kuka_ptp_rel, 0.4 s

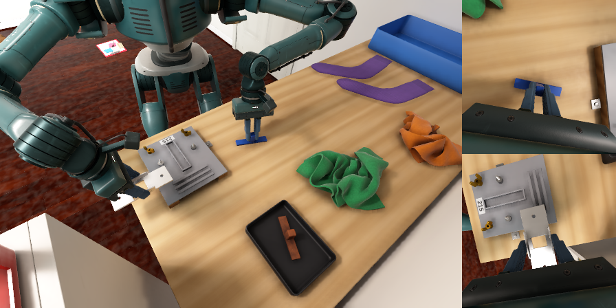R joints 76 35 -71 79 -85 90 -67, 525 -142 88, -10 32 -94, 94 33 1, 49. L joints 81 54 -96 128 -119 77 73, 402 184 27, 29 -2 -96, -7 -100 0, 15. Torso joints 287. Base. Camera 817 -13 539, -57 18 -80, 27 96 2

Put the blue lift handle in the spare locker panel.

R: GRIP(37.8)
L: PTP_REL {A1 5.36, A2 2.57, A3 4.90, A4 2.56, A5 8.60, A6 0.93, A7 -11.47}
L: GRIP(7.7)
